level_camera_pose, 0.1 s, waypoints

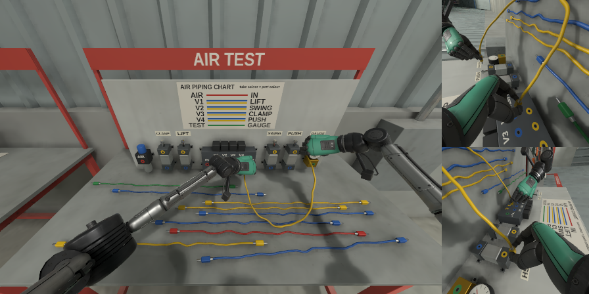R 351 355 507, 1 65 76, -100 2 0, 2, tips 14 35 124, 16 58 125, 7 45 63, -10 42 56, -22 42 51. L 106 450 507, 1 65 76, -100 1 1, 3, tips 16 -33 124, 16 -58 125, 7 -45 62, -10 -43 56, -22 -42 51. Base. Head 0 30. Camera 1395, 0 54 84, 100 0 0
R588589377501565576400502500002t500500500i500500500m500500500r500500500l500500500 L526612377501565576400501501003t500500500i500500500m500500500r500500500l500500500 B500500500 E500500

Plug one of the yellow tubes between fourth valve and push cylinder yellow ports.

R588594378501565576400501500000t502517494i503483493l501499500 L525617378501571570400501500000t501493498i500508497 E501500
